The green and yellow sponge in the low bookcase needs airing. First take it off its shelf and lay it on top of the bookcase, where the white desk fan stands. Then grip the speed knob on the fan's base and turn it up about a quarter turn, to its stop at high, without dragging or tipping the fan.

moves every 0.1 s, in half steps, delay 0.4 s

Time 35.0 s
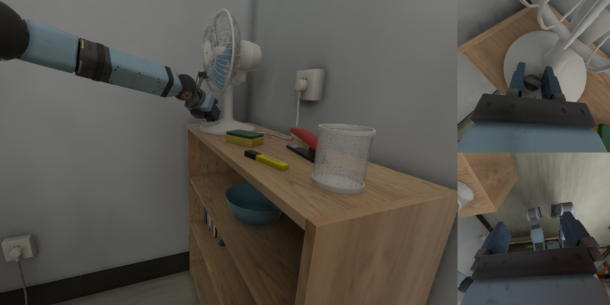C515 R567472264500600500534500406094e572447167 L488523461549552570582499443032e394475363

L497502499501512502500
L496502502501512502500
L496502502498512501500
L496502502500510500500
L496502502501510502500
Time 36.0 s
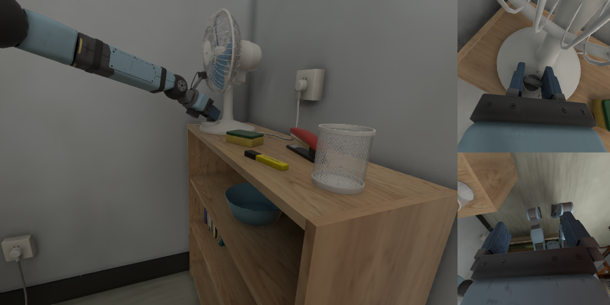C515 R567472264500600500534500406094e572447167 L489523460566552555564500423031e394473363

L496502502500528500500
L497502499500532500500
L497502499500534500500
L498502501500536500500
L498502501500536500500
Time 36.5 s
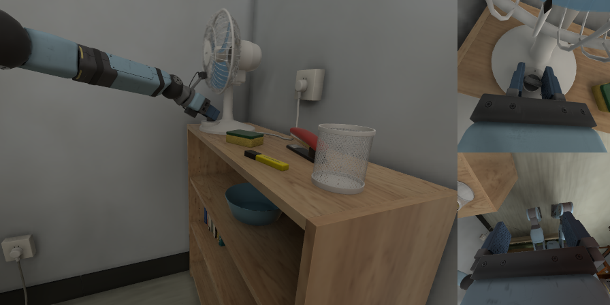C515 R567472264500600500534500406094e572447167 L489523460575552541548499412032e394481362

L498502501500536500500
L498502501500532500500
L500502500500526500500
L498502501500518500500
L499502503500510500500
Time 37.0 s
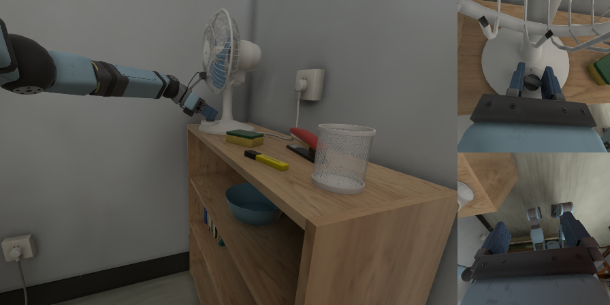C515 R567472264500600500534500406094e572447167 L489523458585552511513500401031e408493363

L499502503
L499502503500502500500
hold
hold
L499502503500500500504
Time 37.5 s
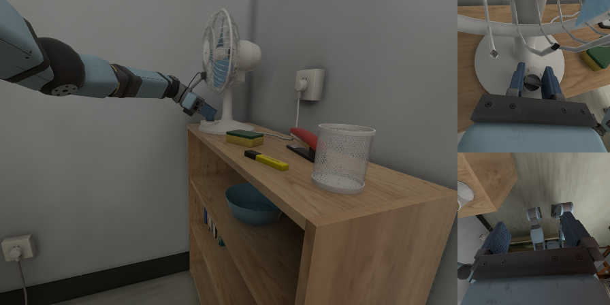C515 R567472264500600500534500406094e572447167 L489523458585552499498500400031e417493364

hold
hold
hold
hold
hold
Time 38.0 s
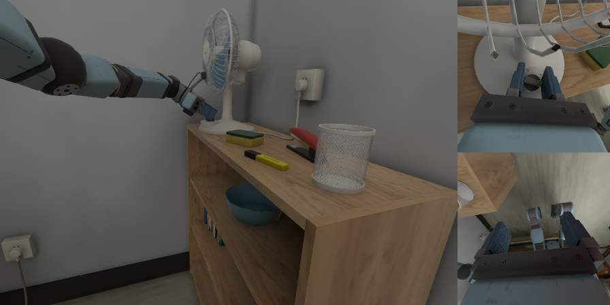C515 R567472264500600500534500406094e572447167 L489523458585552498498500400031e418493364

hold
L500502500
hold
hold
hold
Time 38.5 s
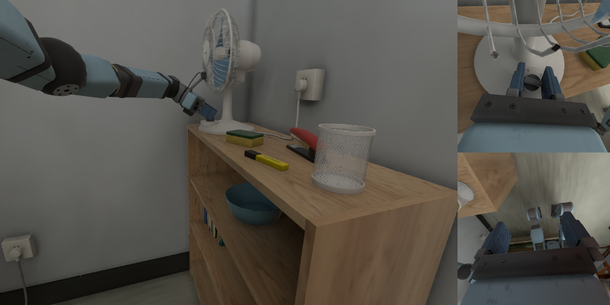C515 R567472264500600500534500406094e572447167 L489523458585552498498500400031e418493364

L500500500
hold
hold
hold
L500500500500500500517
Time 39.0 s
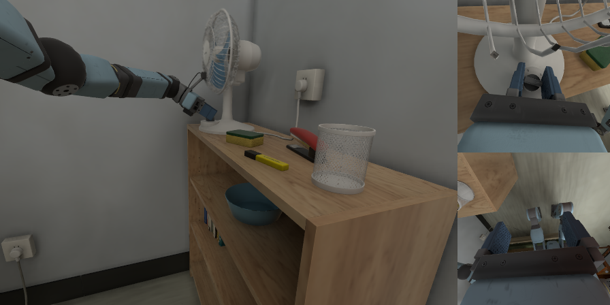C515 R567472264500600500534500406094e572447167 L489523458585552498498500400031e418493364

hold
hold
hold
hold
L496500502
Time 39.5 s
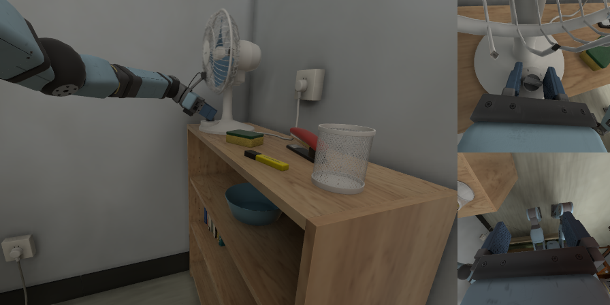C515 R567472264500600500534500406094e572447167 L489523458585552498498500400048e418493364

L488498503
L477492501
L463486501
L447482499
L435478500
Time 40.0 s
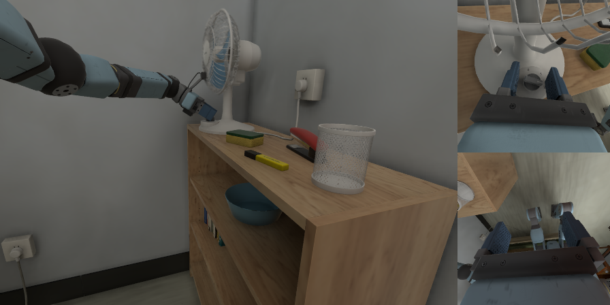C515 R567472264500600500534500406094e572447167 L488523458585552498498500400048e417492364

L426476499
L423476498
L429478498
L438482498e459472496
L456488499
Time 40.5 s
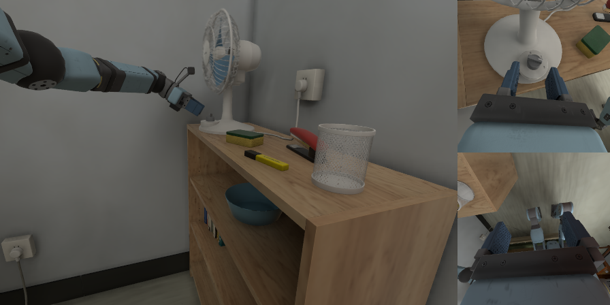C515 R567472264500600500534500406094e572447167 L473518459585552498498500400048e405489363

L474490500
L487496499
hold
hold
hold
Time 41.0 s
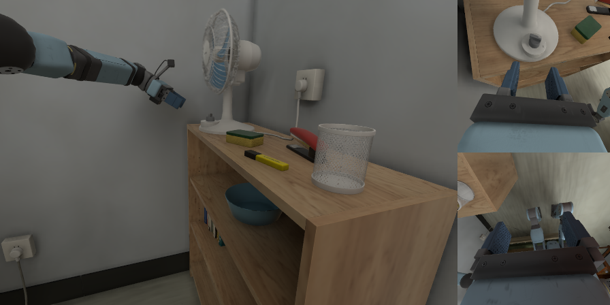C515 R567472264500600500534500406094e572447167 L459513459585552498498500400048e395483362

hold
hold
hold
hold
hold
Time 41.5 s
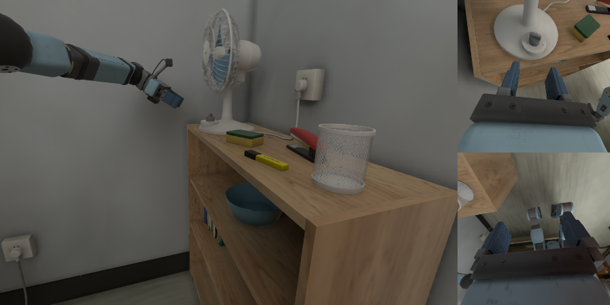C515 R567472264500600500534500406094e572447167 L458513459585552498498500400048e395483362

hold
hold
hold
hold
hold
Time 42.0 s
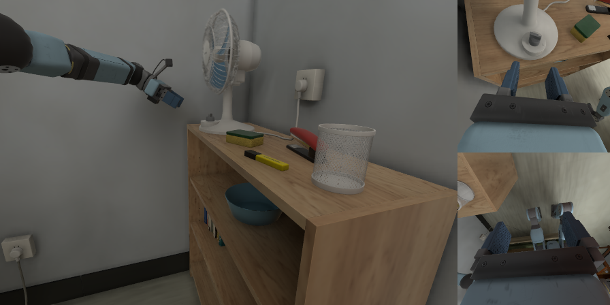C515 R567472264500600500534500406094e572447167 L458513459585552498498500400048e395483362

hold
hold
hold
hold
hold
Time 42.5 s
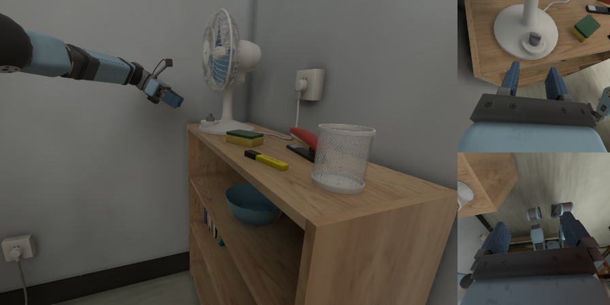C515 R567472264500600500534500406094e572447167 L458513459585552498498500400048e395483362

hold
hold
hold
hold
hold
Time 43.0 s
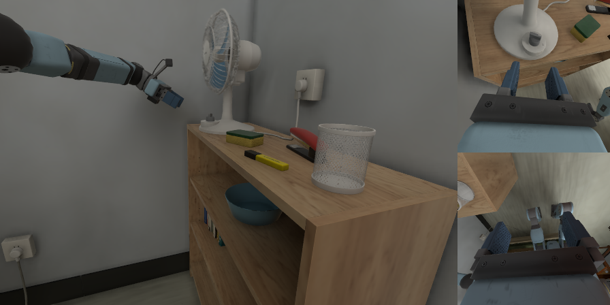C515 R567472264500600500534500406094e572447167 L458513459585552498498500400048e395483362

done
